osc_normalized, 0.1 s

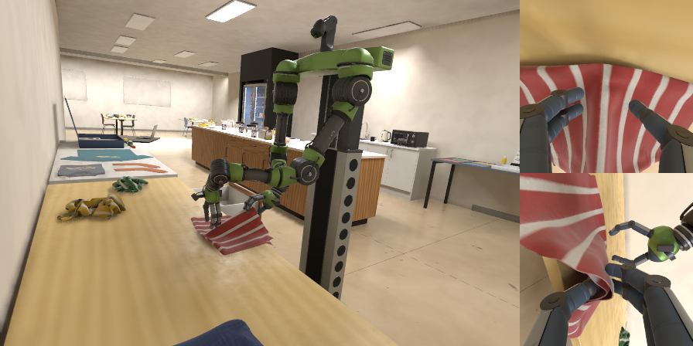R 412 17 885, 95 0 -31, 31 0 95, 0, tips 0 -6 142, 12 7 144, -12 7 144. L 587 21 858, 0 1 -100, 0 -100 -1, 58, tips 0 38 146, 12 -36 146, -12 -37 146. Base. Camera 1035 1038 1309, -54 -82 -21, -84 54 7

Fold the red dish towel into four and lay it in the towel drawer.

[0.000, 0.000, 0.000, 0.000, 0.000, 0.000, 1.00, 0.000, 0.000, 0.000, 0.000, 0.000, 0.000, 0.000, 0.000, 0.000, 0.006, -0.001, -0.030, 0.000, 0.000, 0.000, 0.09, 0.000, 0.000, 0.000, 0.000, 0.000, 0.000, 0.000, 0.000, 0.000, 0.000, 0.000, 0.000]
